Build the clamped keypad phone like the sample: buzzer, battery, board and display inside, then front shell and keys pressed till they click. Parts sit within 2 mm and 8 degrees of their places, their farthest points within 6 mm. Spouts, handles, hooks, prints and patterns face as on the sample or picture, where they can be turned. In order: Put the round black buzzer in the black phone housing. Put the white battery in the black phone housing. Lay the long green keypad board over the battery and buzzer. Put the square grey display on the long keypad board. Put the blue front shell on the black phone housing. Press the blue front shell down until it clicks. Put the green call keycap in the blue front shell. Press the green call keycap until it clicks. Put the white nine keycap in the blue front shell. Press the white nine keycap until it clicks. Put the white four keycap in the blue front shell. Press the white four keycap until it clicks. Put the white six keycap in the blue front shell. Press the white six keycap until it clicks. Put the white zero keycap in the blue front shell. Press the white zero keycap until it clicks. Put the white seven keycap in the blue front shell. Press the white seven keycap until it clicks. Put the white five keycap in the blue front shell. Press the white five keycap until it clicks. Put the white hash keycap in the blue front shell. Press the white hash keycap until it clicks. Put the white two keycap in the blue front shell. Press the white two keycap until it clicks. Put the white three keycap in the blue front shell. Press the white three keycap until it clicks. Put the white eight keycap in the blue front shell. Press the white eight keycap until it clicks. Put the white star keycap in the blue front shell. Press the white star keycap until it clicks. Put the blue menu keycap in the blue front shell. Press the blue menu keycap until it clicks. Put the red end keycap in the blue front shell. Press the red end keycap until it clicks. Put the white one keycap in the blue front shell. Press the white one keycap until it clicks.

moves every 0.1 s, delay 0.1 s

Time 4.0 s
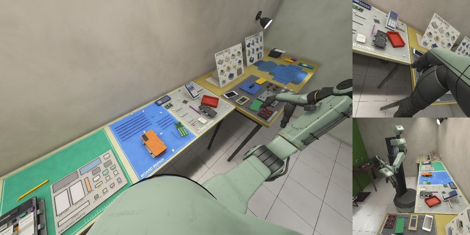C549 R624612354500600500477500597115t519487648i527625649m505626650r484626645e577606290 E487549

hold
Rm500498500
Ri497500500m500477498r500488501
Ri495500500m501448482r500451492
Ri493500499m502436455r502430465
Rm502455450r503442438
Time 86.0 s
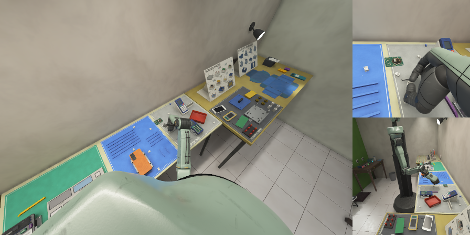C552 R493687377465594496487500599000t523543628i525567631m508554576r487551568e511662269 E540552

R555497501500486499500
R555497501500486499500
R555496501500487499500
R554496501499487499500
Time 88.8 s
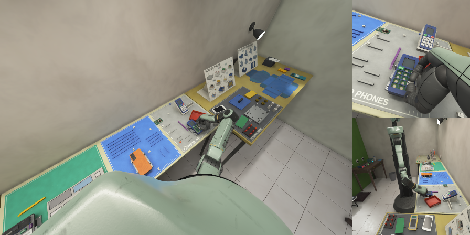C552 R545691377472594482446500584000t523543628i525567631m508554576r487551568e537647291 E540552

hold
Rt500502499i500497499
Rt499500500i500499500
Rt500499500i500501500
hold
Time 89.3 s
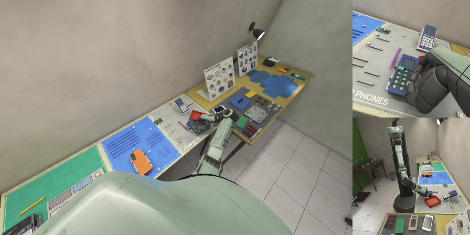C552 R545691377472594482446500584000t522542628i525568631m508554576r487551568e537647291 E540552

Rt500498500i500502500
Rt500497500i499505500m500499506r500498505
Rt500498500m500498509r500497508
Rm500498509r500497508
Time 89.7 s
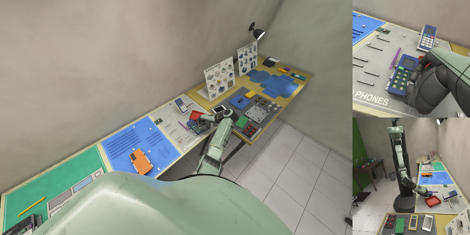C552 R545691377472594482446500584003t522540628i524572631m508552582r487549572e537647291 E540552

Rm500500507r500499506
Rm500500503r500500504
R500498500502500498500m500501503
R499495500506500495500
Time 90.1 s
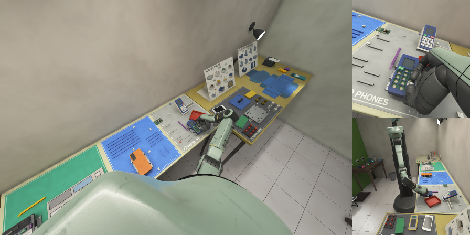C552 R545691377473595483446499584004t522540628i524573631m508552588r487548579e537648291 E540552

R497495500510501492500r500500501
R495498502512501490500
R494499503513501489500
R495500504513501489500
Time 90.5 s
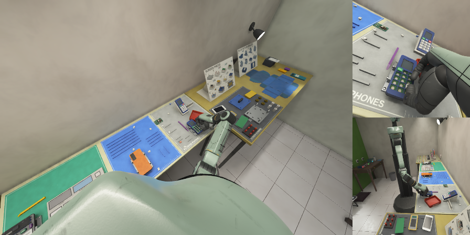C552 R544689379487599500446493584004t522540628i524573631m508553589r487548580e531654283 E540552

R496502503510501492500
R498505501505500496500
R500511500
R501519500
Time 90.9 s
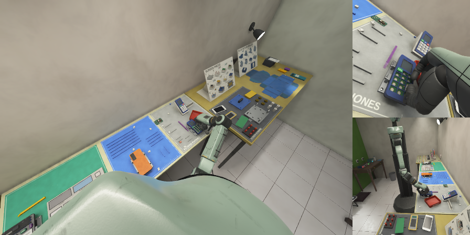C552 R543691380495599510446489583003t523540627i524573631m508553589r487548580e527657279 E540552

R500523500
hold
Rt499497507
Rt499496508i500499500
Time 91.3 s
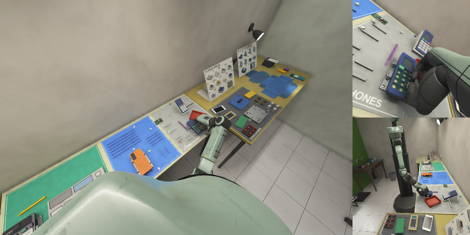C551 R544692381495599510446489583001t523542623i524573631m508553589r487548580e527657280 E540552

Rt498496509
R498516503t498495510
R498511503t498494510
R498503502t498494510
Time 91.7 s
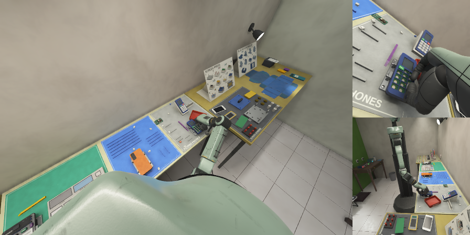C551 R544691381495599510446489583001t523542626i524573631m508553589r487548580e527657280 E540552

R497492501t498494509
R488485495499500501500t498493506i500501500
R473482486t499494502
R461487479499500500500t501501496
